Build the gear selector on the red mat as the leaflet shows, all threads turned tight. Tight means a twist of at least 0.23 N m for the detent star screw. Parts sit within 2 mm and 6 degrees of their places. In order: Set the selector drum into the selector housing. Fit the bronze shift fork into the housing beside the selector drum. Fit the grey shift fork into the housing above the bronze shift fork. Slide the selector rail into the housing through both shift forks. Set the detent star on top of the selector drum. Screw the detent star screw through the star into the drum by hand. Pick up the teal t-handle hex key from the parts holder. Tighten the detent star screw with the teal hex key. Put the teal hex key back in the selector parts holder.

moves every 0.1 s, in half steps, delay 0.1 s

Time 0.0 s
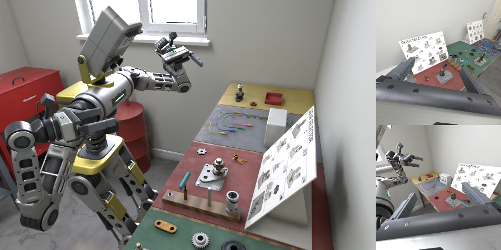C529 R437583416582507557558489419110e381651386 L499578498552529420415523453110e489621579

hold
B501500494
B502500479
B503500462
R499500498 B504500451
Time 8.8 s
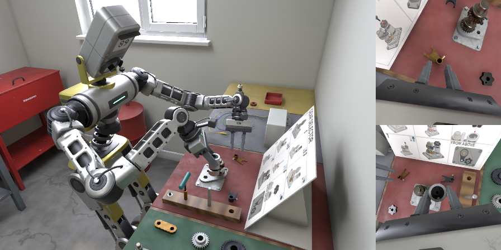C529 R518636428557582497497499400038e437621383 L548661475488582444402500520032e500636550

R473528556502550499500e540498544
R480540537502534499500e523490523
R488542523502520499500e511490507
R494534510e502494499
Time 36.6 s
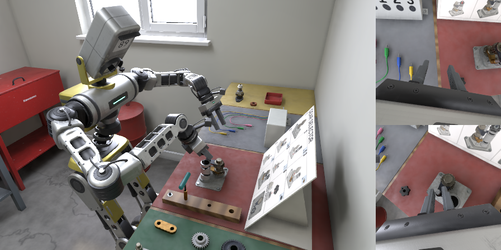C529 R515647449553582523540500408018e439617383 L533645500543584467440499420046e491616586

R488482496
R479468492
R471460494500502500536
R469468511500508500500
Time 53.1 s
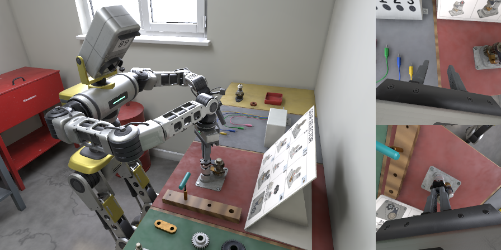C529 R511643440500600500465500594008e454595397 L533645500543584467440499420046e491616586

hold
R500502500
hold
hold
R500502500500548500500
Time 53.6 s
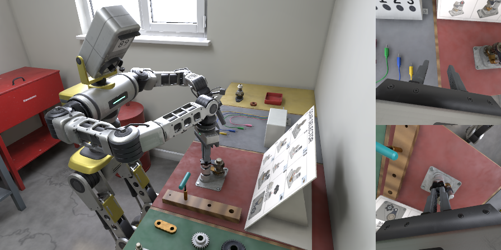C529 R511644440500600500466500594008e454596397 L533645500543584467440499420046e491616586

R500502500500598500500
R500502500500616500500
R500502500500616500500
R500502500500616500500
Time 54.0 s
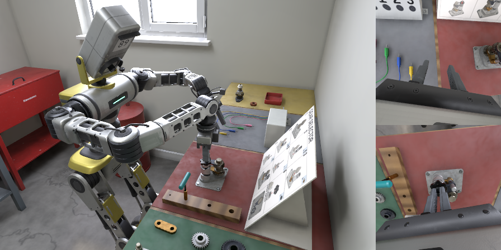C529 R511644439500600500532500595008e454596397 L533645500543584467440499420046e491616586

R500502500498618501500
R501502502498618501500
R501502502500616500500
R501502502500616500500
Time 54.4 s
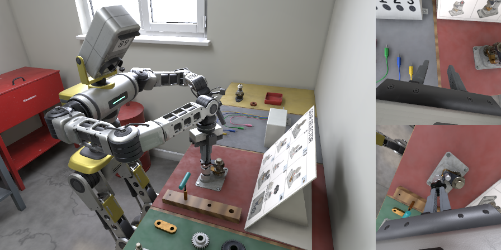C529 R511644439499600500593501536008e454596397 L533645500543584467440500420046e491616586

R501502502500618500500
R501502502500618500500
R501502502500616500500
R501502502500616500500
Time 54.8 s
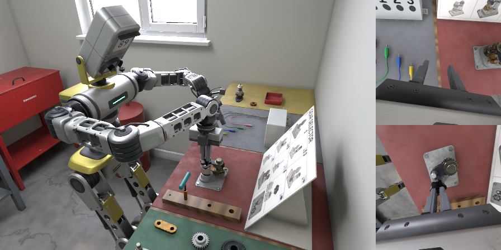C529 R511644439499600500587501451008e454596397 L533645500543584467440500420046e491616586

R501502502500618500500
R501502502499618498500
R500502500499616498500
R502502499500616500500
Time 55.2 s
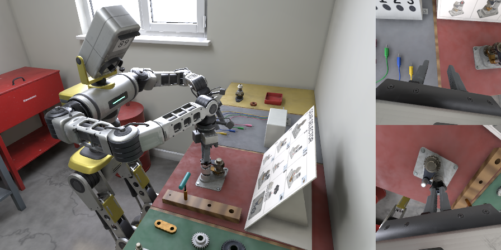C529 R511644440500600500519500402008e454596397 L533645500543584467440500420046e491616586

R502502499500618500500
R502502499500618500500
R502502499500618500500
R502502499498618501500
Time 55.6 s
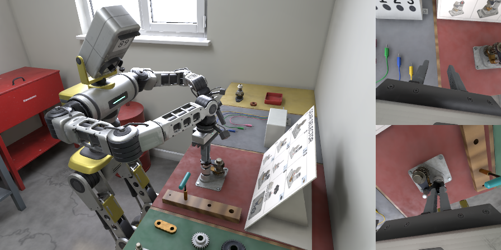C529 R511644440500600501437500422008e453595396 L533645500543584467440499420046e491616586

R502502499498616501500
R502502499500616500500
R502502499500618500500
R502502499498618501500
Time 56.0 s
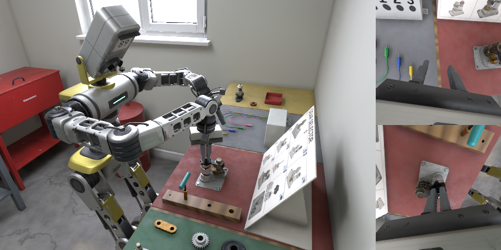C529 R511644440500600501400500499008e453595397 L533645500543584467440499420046e491616586

R500502500498610501500
R499502498500568500500
R499502498500524500500
hold
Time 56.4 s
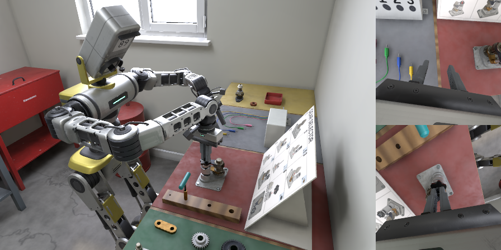C529 R511644440500600500418500558008e453595397 L533645500543584467440499420046e491616586

hold
R500502500500500500515
hold
hold
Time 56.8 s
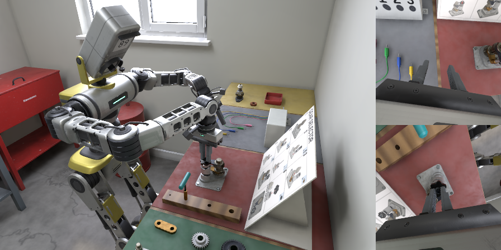C529 R511644440500600500419500559023e453595397 L533645500543584467440499420046e491616586

hold
R500500500500492500500
R502500499500450500500
R502498499500406500500
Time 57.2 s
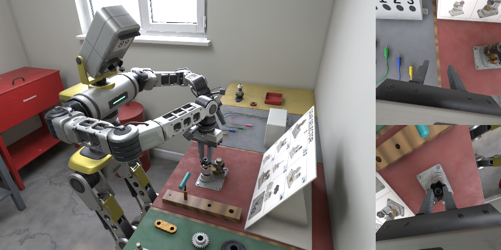C529 R511644440500600500415500553023e453595397 L533645500543584467440499420046e491616586

R500498500500386500500
R500498500500382500500
R500500500500382500500
R500500500500382500500
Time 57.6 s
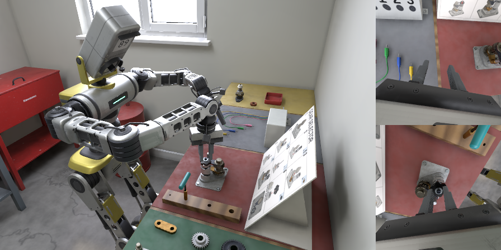C529 R511644439500600500404500472023e453595397 L533645500543584467440499420046e491616586

R500500500500382500500
R500500500502382499500
R500500500502382499500
R500500500500380500500
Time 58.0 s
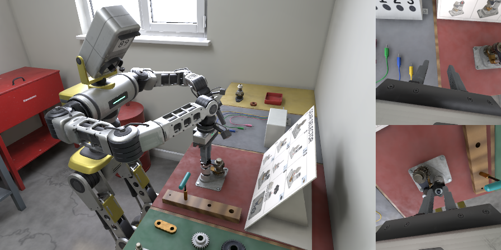C529 R511644439500600501461500408023e453596397 L533645500543584467440499420046e491616586

R500500500500380500500
R500500500500382500500
R499500498500382500500
R500500500500382500500
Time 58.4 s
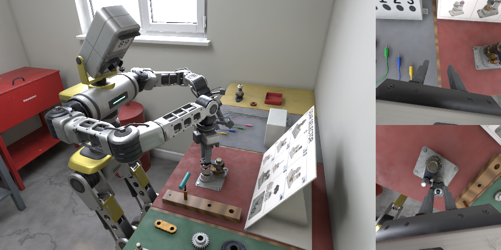C529 R511644439500600500546500411023e454596397 L533645500543584467440499420046e491616586

R500500500502382499500
R500500500502382499500
R500500500500382500500
R500500500500380500500
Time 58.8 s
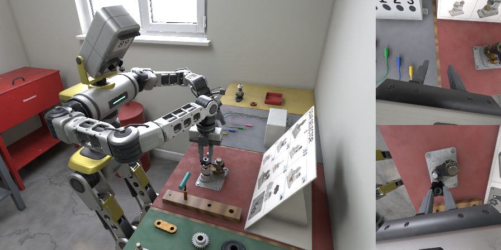C529 R511644439500600500598500480023e453596397 L533645500543584467440499420046e491616586

R500500500500380500500
R500500500500382500500
R500500500500382500500
R500500500500382500500
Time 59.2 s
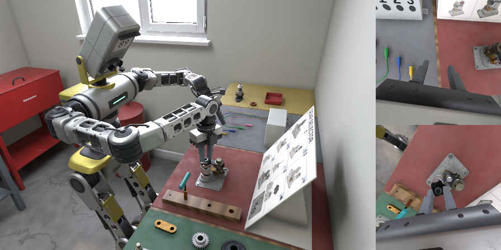C529 R511644439500600500577500563023e454596397 L533645500543584467440499420046e491616586

R500500500500382500500
R500500500500382500500
R500500500500382500500
R500500500500390500500
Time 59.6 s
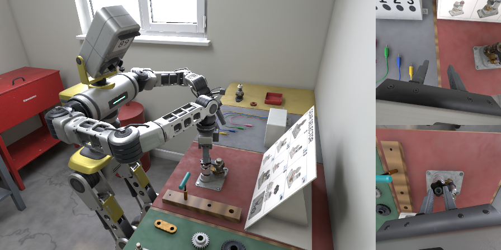C529 R511644439500600500500500600023e454596397 L533645500543584467440499420046e491616586

R500500500501430502500
R500500500501474502477
hold
hold
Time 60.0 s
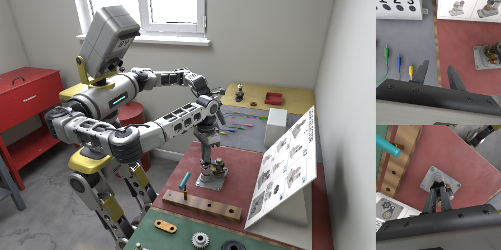C529 R511644439499600500459500591009e454597397 L533645500543584467440499420046e491616586

hold
R500500500500508500500
R500502500500550500500
R500502500500594500500
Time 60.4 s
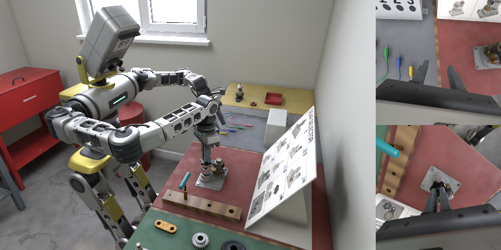C529 R511644440499600500465500594008e454597397 L533645500543584467440499420046e491616586

R502502499500614500500
R500502500500618500500
R500502500500618500500
R500502500500618500500
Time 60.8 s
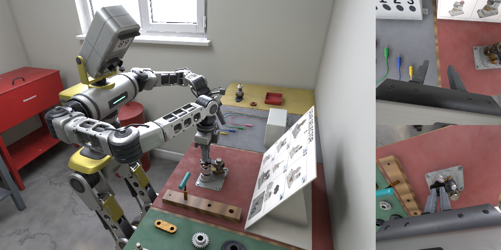C529 R511644439499600500547500588008e454597397 L533645500543584467440499420046e491616586

R500502500498618501500
R500502500498618501500
R500502500498618501500
R500502500500618500500
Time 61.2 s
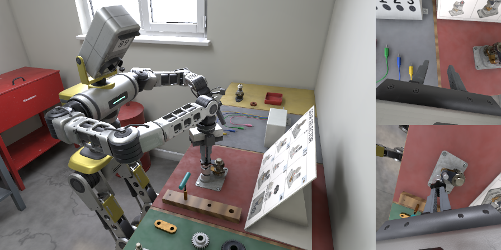C529 R511644439499600500598501520008e454596397 L533645500543584467440499420046e491616586

R501502502500620500500
R503502501500620500500
R503502501500618500500
R502502499500618500500
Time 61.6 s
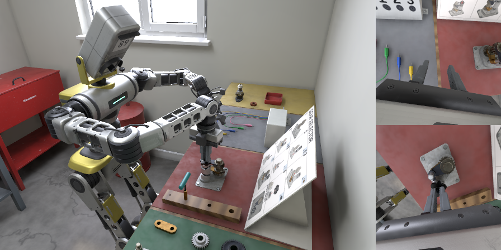C529 R511644439499600500577501437008e454596397 L533645500543584467440500420046e491616586

R502502499500618500500e499492498
R502504499498618501500
R502504499498618501500
R502504499498620501500
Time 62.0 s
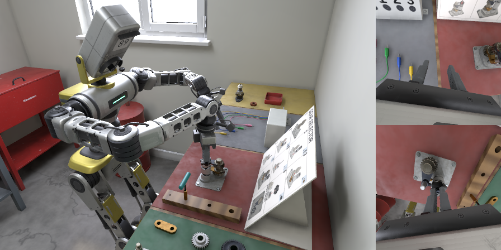C529 R511644439499600501500501400008e453595397 L533645500543584467440500420046e491615586

R502504499500620500500
R500504500497618499500
R500504500498618501500
R502504499500618500500
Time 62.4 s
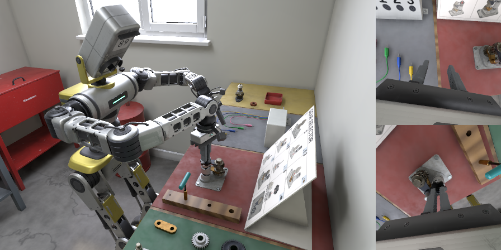C529 R511644440500600500423500436008e453595397 L533645500543584467440499420046e491615586

R502504499500618500500
R502504499498618501500
R502504499498620501500
R502504499500612500500
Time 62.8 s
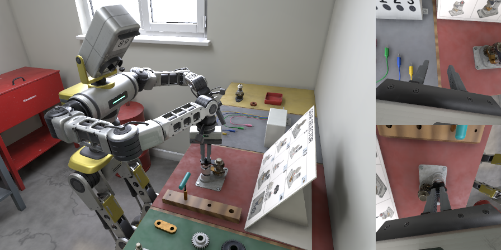C529 R511644440500600500402500519008e453595397 L533645500543584467440499420046e491615586

R502504499500570500500
hold
hold
R501502497500500500500
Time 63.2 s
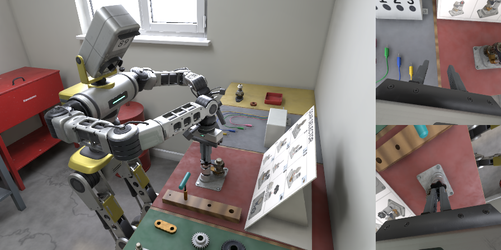C529 R511644440500600500419500558008e454594397 L533645500543584467440499420046e491615586

hold
R502502499500500500514
hold
R500502500500498500500 L500500500
hold
R500500500500492500500
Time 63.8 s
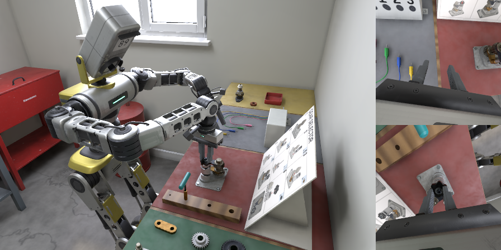C529 R511645439500600500419500558022e453595397 L533645500543584467440499420046e491615586

R500500500500452500500
R500498500500408500500
R500498500500386500500
R500500500500384500500
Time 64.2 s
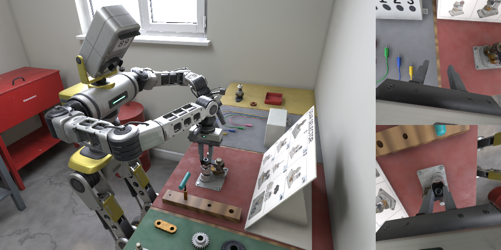C529 R511645439500600500404500527022e453595397 L533645500543584467440499420046e491615586

R500500500502384499500
R500500500502382499500
R500500500500382500500
R500500500500384500500
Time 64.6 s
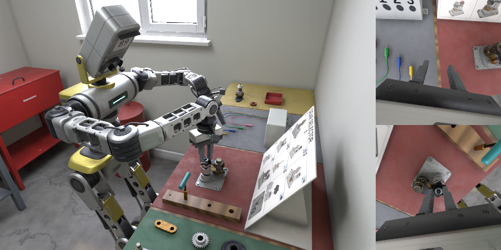C529 R511644439500600501418500443022e453595396 L533645500543584467440499420046e491615587

R500500500500384500500
R500500500500382500500
R500500500502382499500
R500500500502384499500
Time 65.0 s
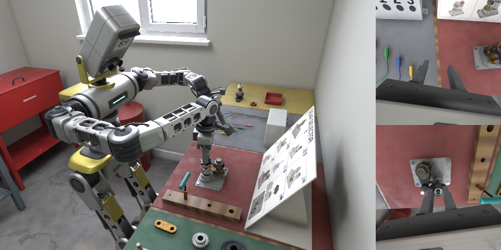C529 R511644439499600500491500400022e454595397 L533645500543584467440499420046e491615587

R500500500500384500500
R500500500500382500500
R500500500500382500500
R500500500500384500500
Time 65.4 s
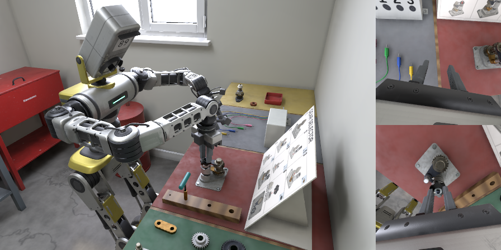C529 R511644439499600500571501429022e454596397 L533645500543584467440499420046e491615586

R500500500502384499500
R500500500502384499500
R500500500500382500500
R500500500500382500500
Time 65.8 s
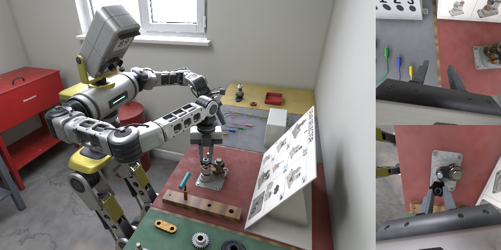C529 R511644439500600501600500508022e453596397 L533645500543584467440499420046e491615587

R500500500500384500500
R500500500500384500500
R500500500500382500500
R500500500500382500500
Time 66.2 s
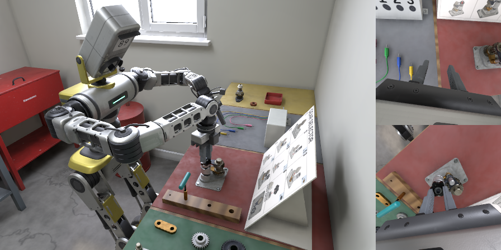C529 R511644439500600500558500582022e454596397 L533645500543584467440499420046e491615586

R500500500500384500500
R500500500500392500500
R500502500500432500500
R500502500500474500477
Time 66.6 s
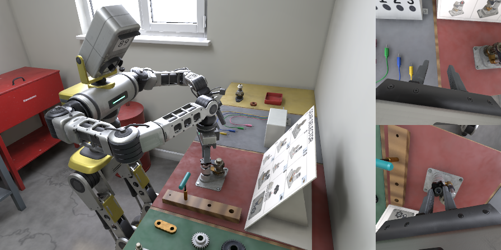C529 R511644439500600500476500597022e454596397 L533645500543584467440499420046e491615586

hold
hold
R500500500
R500500500500510500500
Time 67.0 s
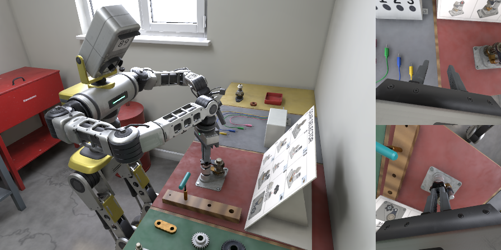C529 R511644439500600500465500594008e454596397 L533645500543584467440499420046e491615586

R500500500500550500500
R500502500500592500500
R500502500500612500500
R500502500500616500500
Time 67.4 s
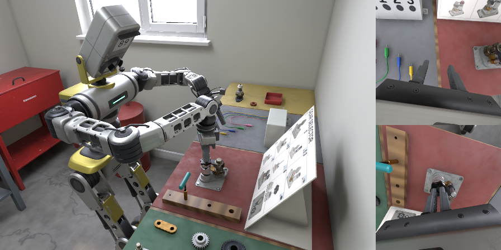C529 R511644439500600500500500600008e454596397 L533645500543584467440499420046e491615586

R500502500500616500500
R500502500500618500500
R500502500500618500500
R500502500500616500500
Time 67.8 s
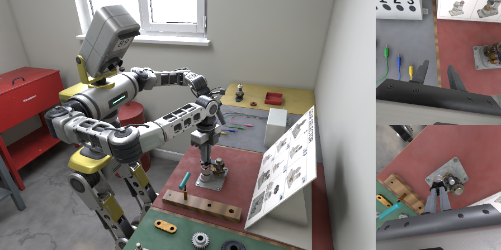C529 R511644439500600500577500564008e454596397 L533645500543584467440500420046e491615586

R501502502500616500500
R501502502500618500500
R501502502500618500500
R501502502500616500500
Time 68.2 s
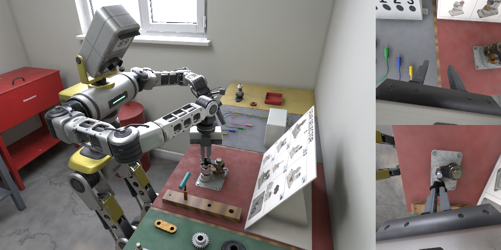C529 R511644439499600500598501482008e454596397 L533645500543584467440500420046e491615586

R503502501500616500500
R503502501500618500500
R502502499500618500500
R502502499500616500500
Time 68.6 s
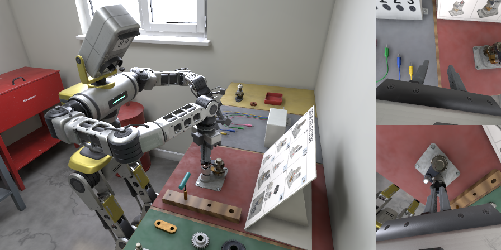C529 R511644439499600500550501413008e454596397 L533645500543584467440500420046e491615586

R502502499500616500500
R502502499498618501500
R502502499498618501500e501494502
R502504499500618500500
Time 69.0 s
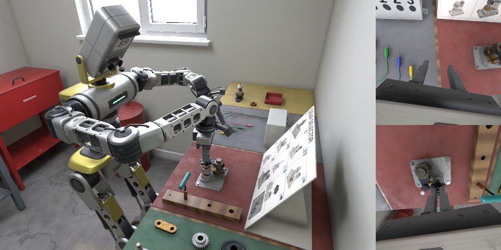C529 R511644439499600501465500406008e454596397 L533645500543584467440499420046e491615587

R502504499500618500500
R502504499498616501500
R502504499498616501500
R500504500500618500500
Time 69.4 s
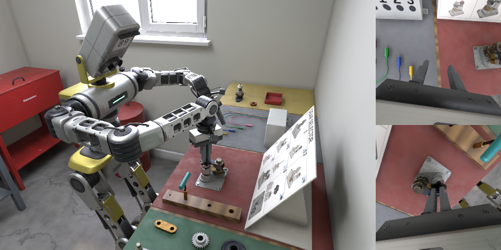C529 R511645440500600500406500466008e454595397 L533645500543584467440500420046e491615587

R499504498500618500500
R501502497498610501500
R501502497498568501500
R501502497500524500500
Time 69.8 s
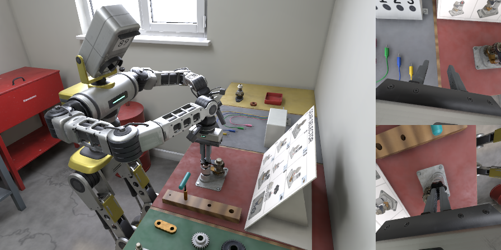C529 R511645440500600500413500549008e453595397 L533645500543584467440499420046e491615587

R501502497500504500500
hold
R502502499498500501515
hold
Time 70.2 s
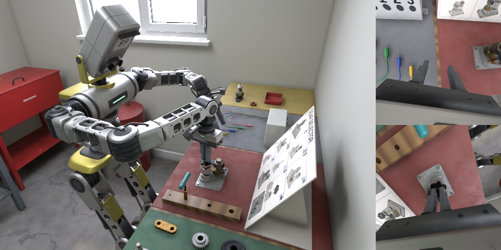C529 R511645440500600501419500558008e453595397 L533645500543584467440499420046e491615587

R500502500
hold
R500500500500490500500
R500500500502450499500
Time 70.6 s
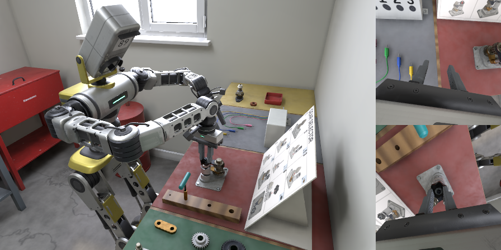C529 R511645439499600500419500558023e454595397 L533645500543584467440499420046e491615586

R500498500502406499500
R500498500500386500500
R500498500500382500500
R500500500500380500500
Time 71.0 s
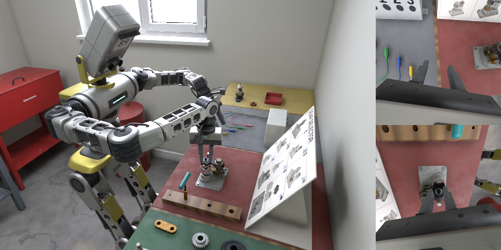C529 R511645439500600500400500504023e454595397 L533645500543584467440499420046e491615587

R500500500502380499500
R500500500502380499500
R500500500500380500500
R500500500500382500500
